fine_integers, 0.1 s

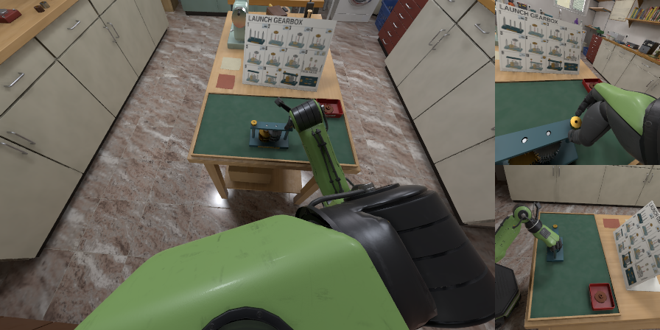R 483 -307 128, 27 15 -95, 51 -86 0, 17, tips 15 25 124, 15 71 126, 6 43 70, -10 40 64. Base. Camera 110 -18 639, 43 -13 -89, -29 -96 0
48345,-30703,12777,-29184,-8039,-4641,1725,1472,2468,12400,1530,7060,12572,633,4327,7021,-985,3984,6440,0,0,0

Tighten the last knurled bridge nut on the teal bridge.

48402,-30584,12770,-28401,-14248,-449,1750,1483,2438,12403,1525,7039,12567,631,4337,7132,-984,3985,6563,3,-7,2
